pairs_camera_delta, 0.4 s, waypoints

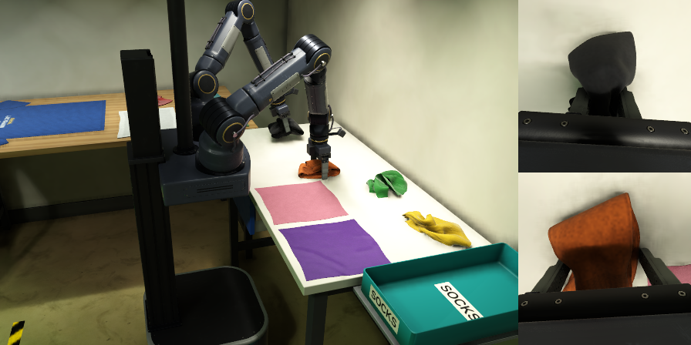R 229 -7 1727, 6 89 46, 28 43 -86, 93. L 120 -200 2016, 29 82 50, 28 42 -86, 30. Base. Camera 1568, 1 -90 -44

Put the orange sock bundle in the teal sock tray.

R: position x=+0 y=+0 z=+1 rotation rx=+0.1 ry=+0.1 rz=-0.3 grip=-5 | L: position x=+0 y=+0 z=+0 grip=-1 | base forward=+0 left=+0 turn_left=+0.0
